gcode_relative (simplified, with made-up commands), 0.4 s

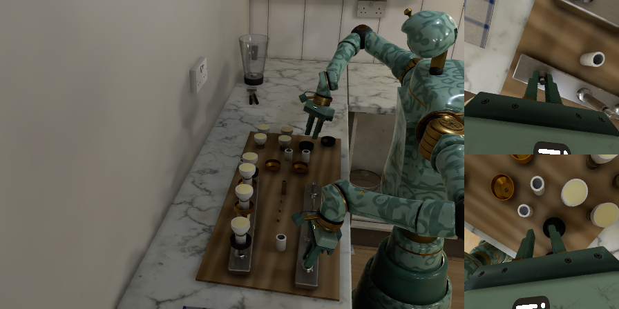R 404 -192 1002, 21 21 -95, 72 -70 0, 30. L 373 454 970, 29 5 -96, 20 -98 1, 15. Base. Camera 373 1375 1821, 18 -84 -51, -98 -20 -1

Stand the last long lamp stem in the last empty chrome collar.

T1 G91 G1 X1.7 Y6.3 Z0.4
T2 G91 G1 X-0.4 Y-0.2 Z5.3 A0.0 B0.0 C0.0 S29.5
